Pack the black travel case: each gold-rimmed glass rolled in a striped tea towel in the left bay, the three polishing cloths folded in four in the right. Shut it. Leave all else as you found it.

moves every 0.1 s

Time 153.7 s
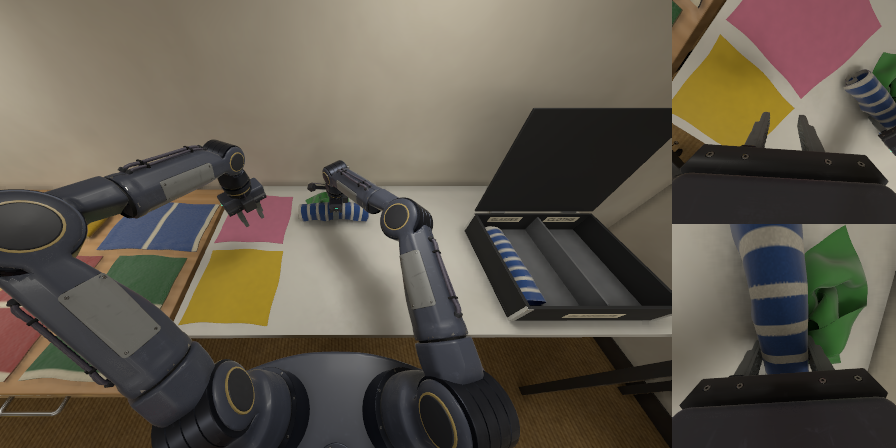C549 R500668413500598521500479598057e540596334 L437631368500600509577494564040e407555292 E500549

R501478491e508488498
R502476488499501500500e510486496
R505474485499502500500e509480495
R505473484499502500500
R504478486499502500500
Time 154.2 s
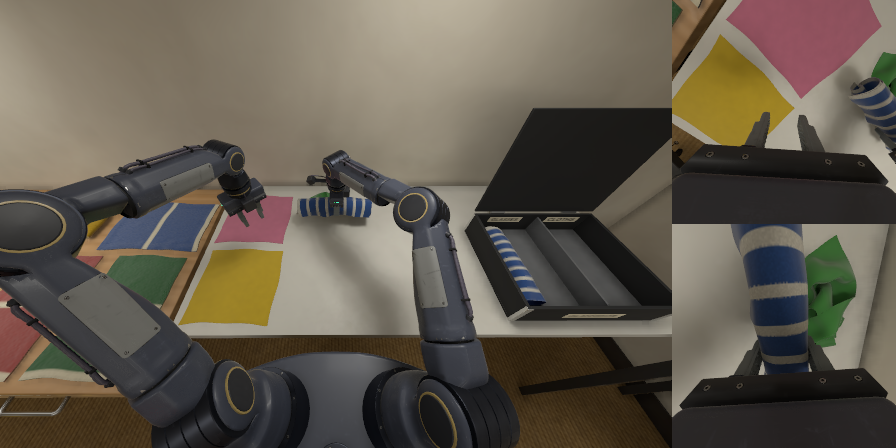C549 R501657408500598520502480598057e545585331 L437631368500600509577494564040e407555292 E500549

R502484490
R501492494
R501496497
hold
hold
hold
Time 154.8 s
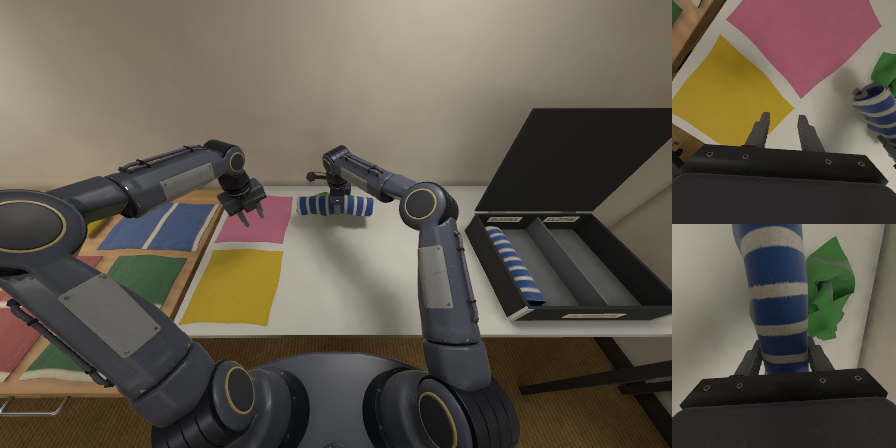C549 R502652405501598519503481598057e546582330 L437631368500600509577494564040e407555292 E500549

hold
hold
R506497495500503500500
R513495489500505500500
R523491481499509501500
R530488474499513501500
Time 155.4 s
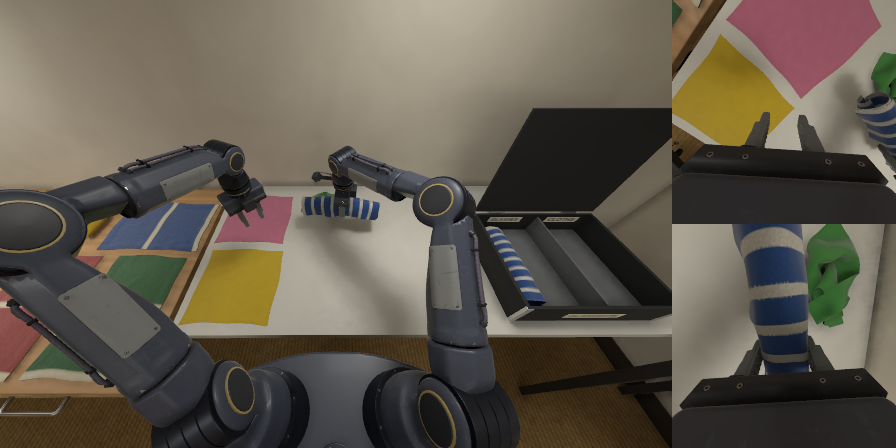C549 R508650399502598518513481597057e552577328 L437631368500600509577494564040e407555292 E500549

R535486470499515500506
R537486468499516500500
R538486468498516500500
R539486467498517500500
R539486467499517500500e526478473
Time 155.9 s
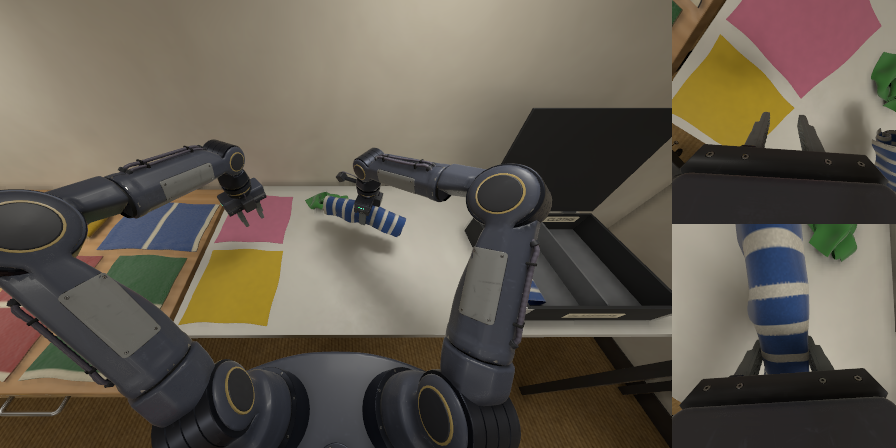C549 R528643383507599516542483589057e566561315 L437631368500600509577494564040e407555292 E500549

R539486468499517500500
R539486469499516500500
R540487470499516500500
R541490474499516501500
R544493479499517501500
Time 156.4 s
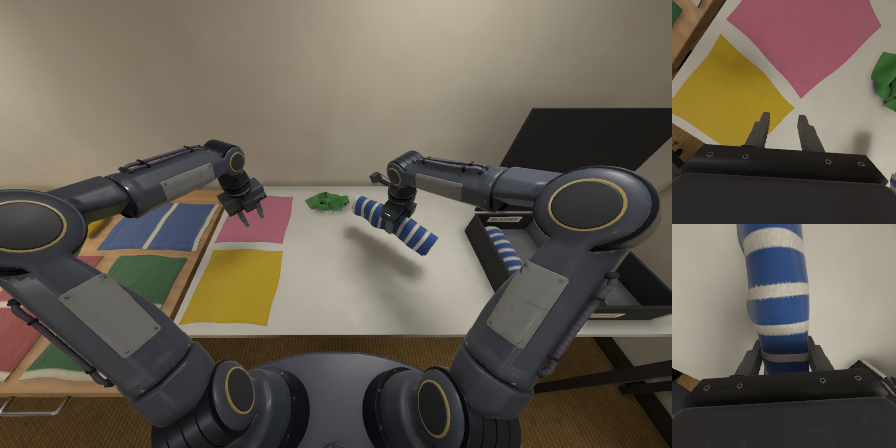C549 R547638369510599513564484575057e577551298 L437631368500600509577494564040e407555293 E500549

R547495483499517500500
R548496485499516500500
R548497486499516500500
R549497486500516500500
R550497486500516500500
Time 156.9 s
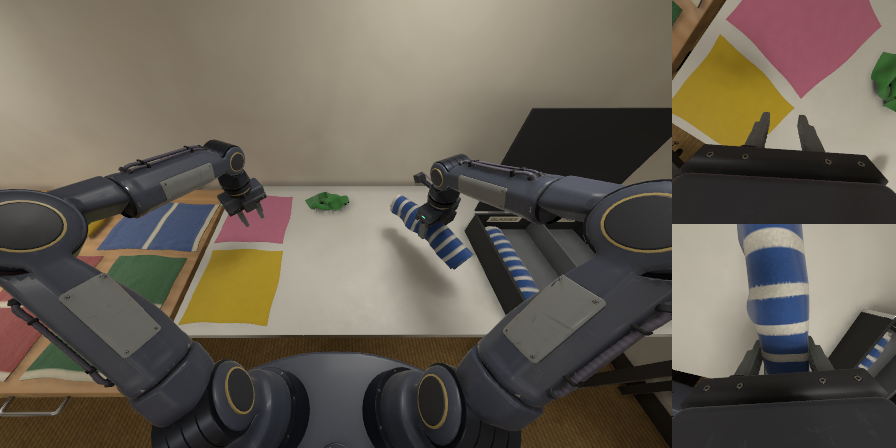C549 R575636360513599508586485550057e583547286 L437631368500600509577494564040e407555293 E500549

R549497486500516500500
R549497486500517500500
R548497486500517500500
R549497486499517500500
R549497486499516500500
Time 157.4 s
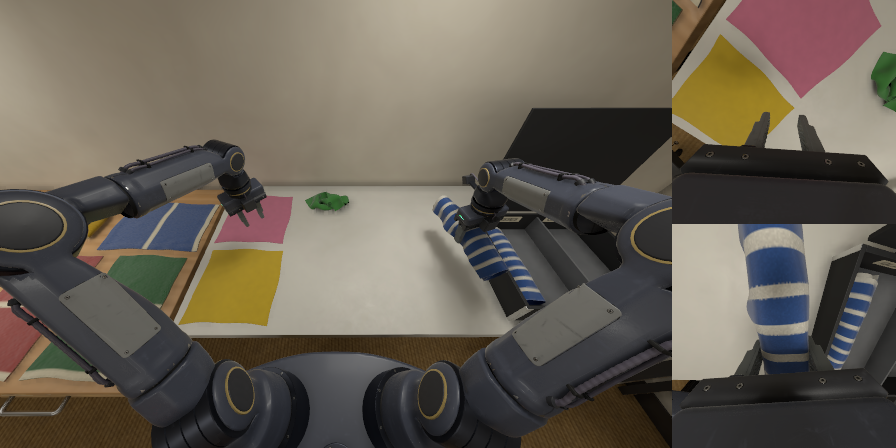C549 R601635353514599503597486521057e587546280 L437631369500600509577494564040e407555293 E500549

R548498487500514500500
R549498488500513500500
R550499492500509500500
R550500495500506499500
R550501497500504499500e516513507
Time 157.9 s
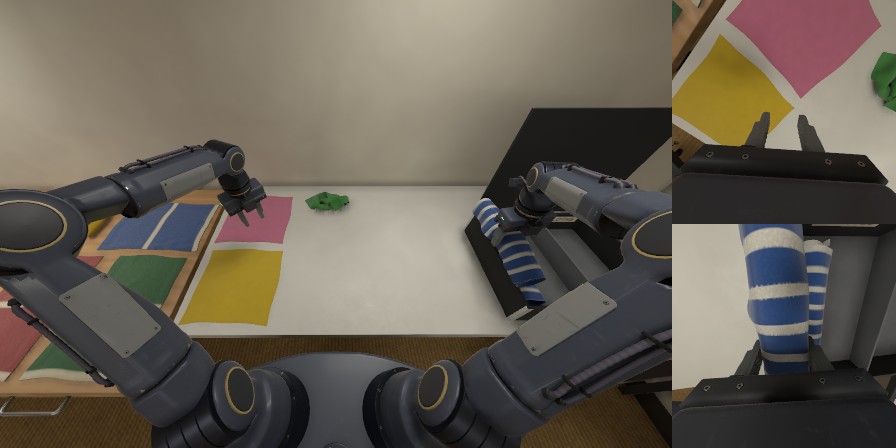C549 R627635349514599500599486504057e591549280 L437631369500600509577494564040e407555293 E500549

R549502497
R549502498501501500500
R550501498501502500500
R548502498
R548503498500501499500
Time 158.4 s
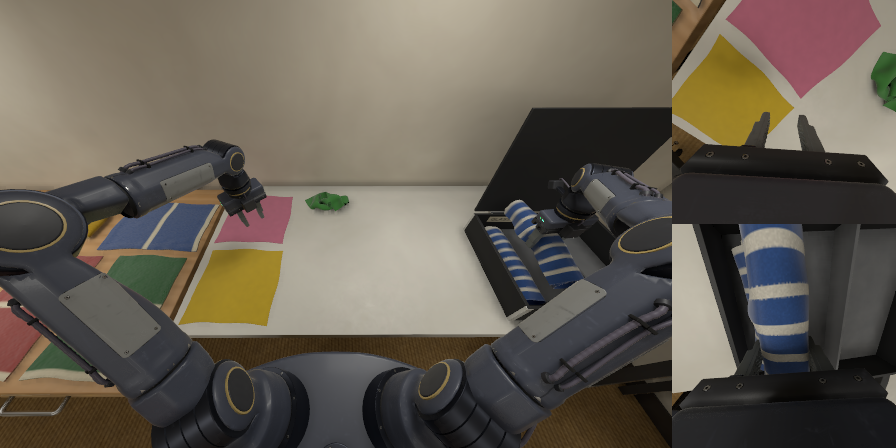C549 R653637348513599500599487501057e601558285 L437631369500600509577494564040e406555293 E500549

R542508499500501499500
R535512499
R527517499
R521518498
R513514499
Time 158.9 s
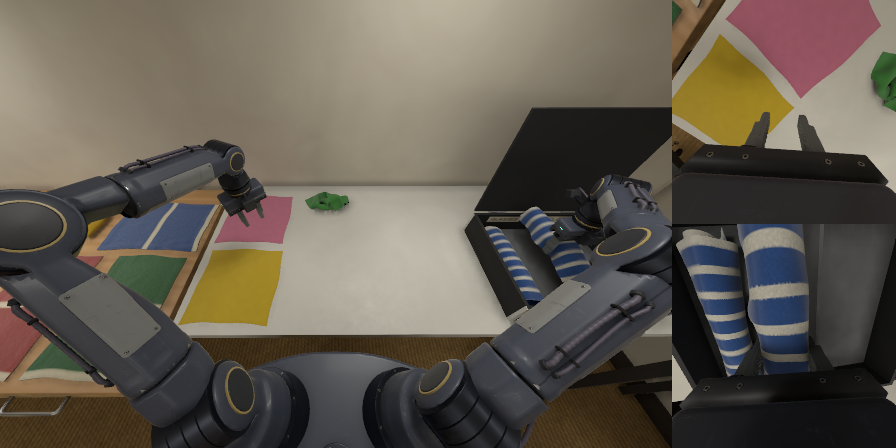C549 R669645348514599500599486500057e609570291 L437631368500600509577494564040e406555293 E500549

R508509499
R503503499
hold
hold
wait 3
R498498500
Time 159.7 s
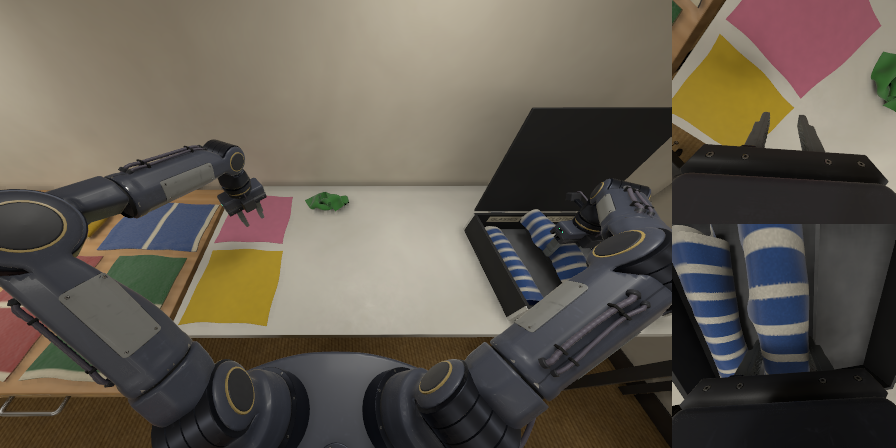C549 R671647348514599500599486500057e610573291 L437631368500600509577494564040e406555293 E500549

hold
hold
R499498499
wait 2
R500503499
R501509499
R502517499
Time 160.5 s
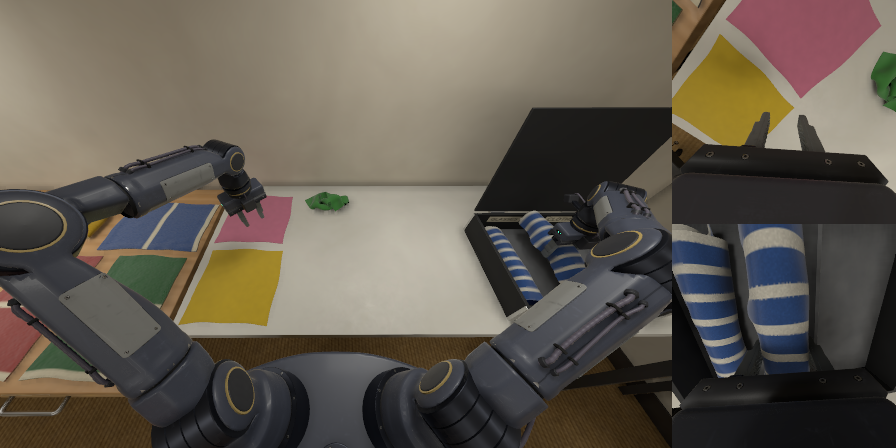C549 R671650348514599500599486500057e611573292 L437631368500600509577494564040e406555293 E500549

R502521500
R502522500
R501521500
R498518499
R494514499
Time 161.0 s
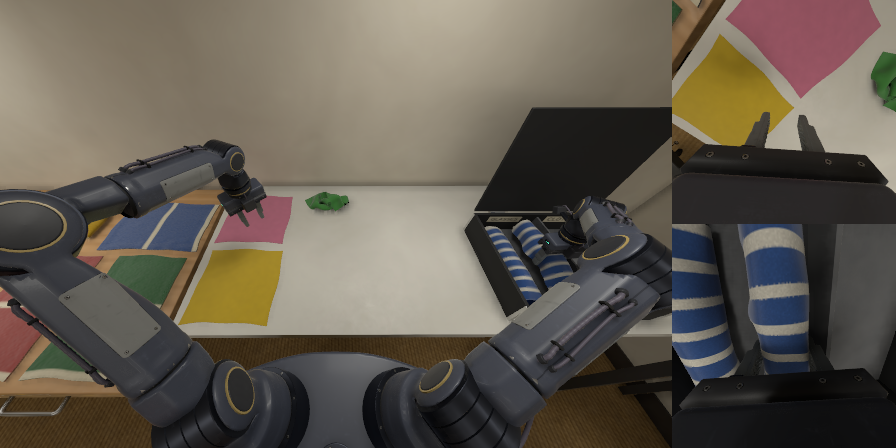C549 R671662348514599500599486500057e613578294 L437631368500600509577494564040e406555293 E500549

R492510499
R492509500
R494507499
R495506499
R497504499
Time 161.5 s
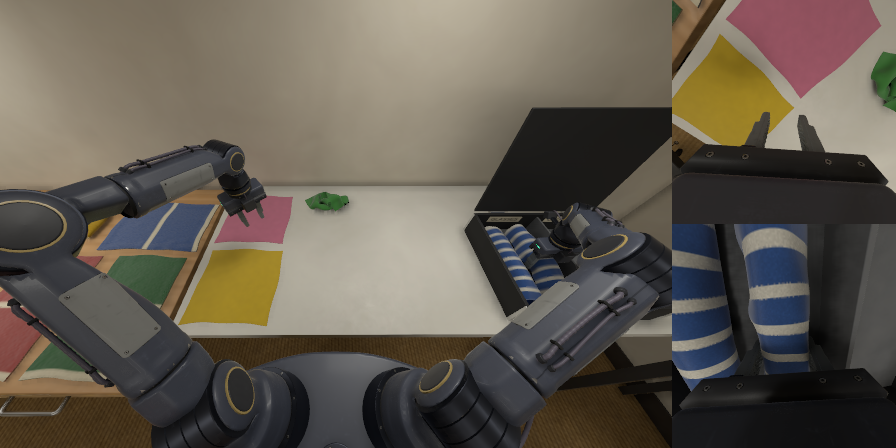C549 R669667348514599500599486500057e613578294 L437631368500600509577494564040e406555293 E500549

R498502499
hold
hold
hold
R499500499500500501510
R499499499500500501506
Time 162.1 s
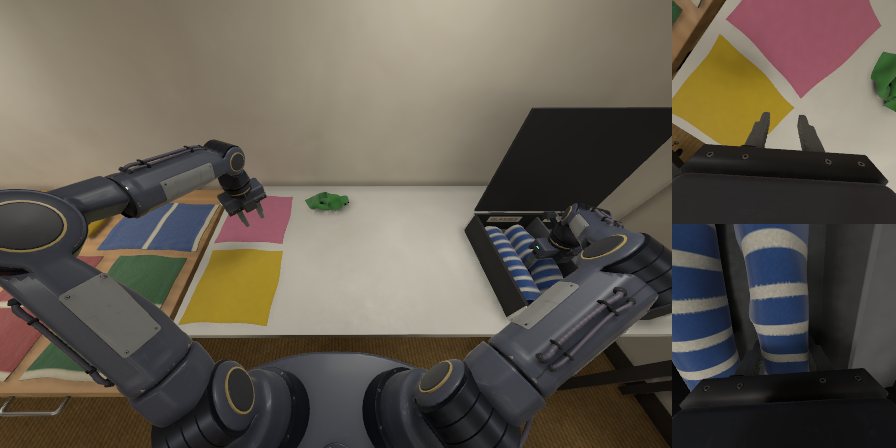C549 R669667348514599500599486500057e613579294 L437631369500600509577494564040e406555293 E500549

hold
hold
hold
hold
hold
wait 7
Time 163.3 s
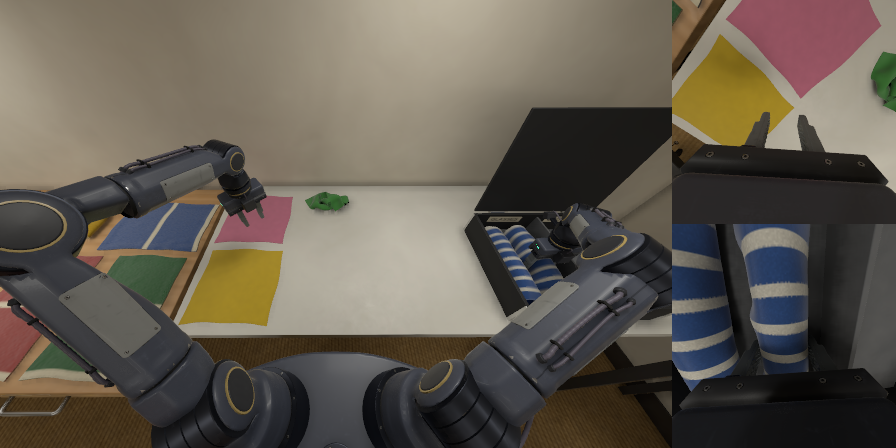C549 R669667348513599500599487500063e613579294 L437631368500600509577494564040e406555293 E500549

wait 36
R499499499500500499507
hold
hold
hold
hold
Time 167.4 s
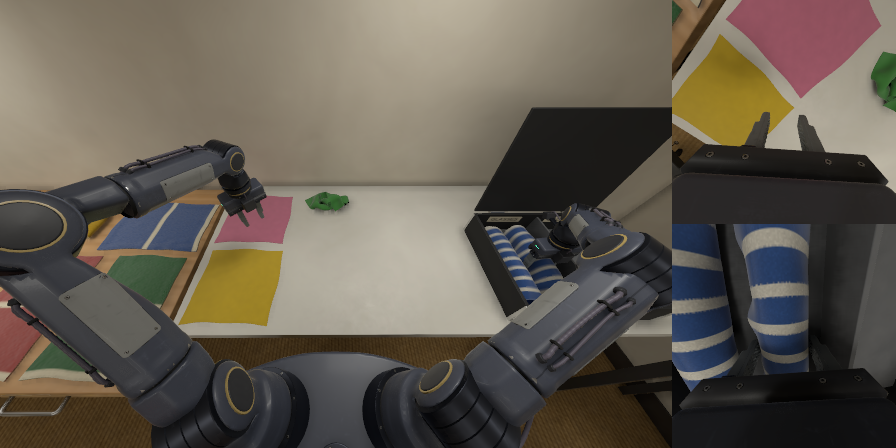C549 R669667348514599500599486500070e613578294 L437631368500600509577494564040e406555293 E500549

hold
R499499499500500500506
hold
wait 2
R499495499
R498489499
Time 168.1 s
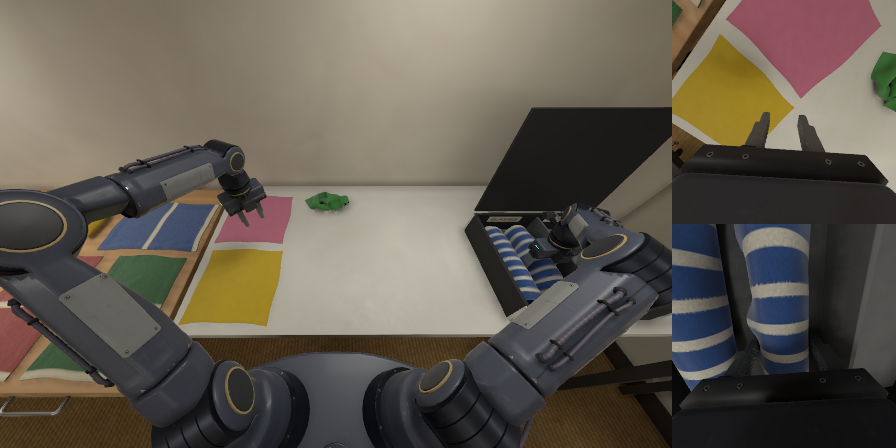C549 R668667348514599500599486500076e612578294 L437631368500600509577494564040e406555293 E500549

R497482500
R496476499
R495472499
R492470499
R486468498
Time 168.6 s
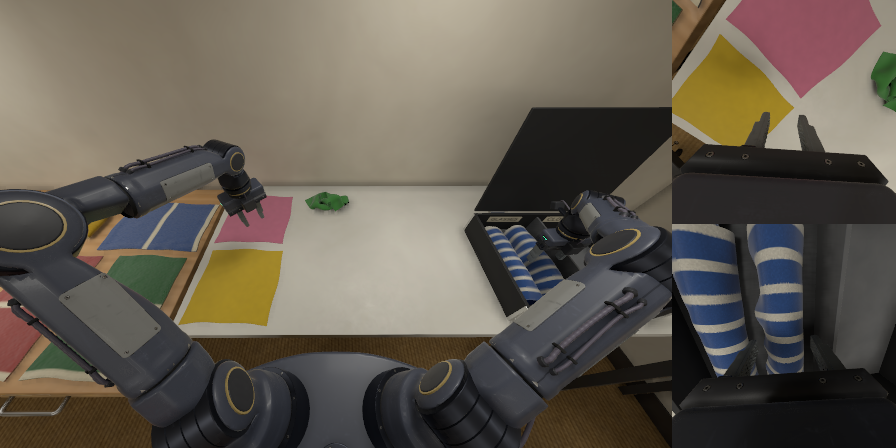C549 R666655348514599500599486500076e609572292 L437631368500600509577494564040e406555293 E500549

R479468495
R470470494500499500500
R460474494500497501497e483472482
R452484495500494501500e483474481
R447493496499490501500
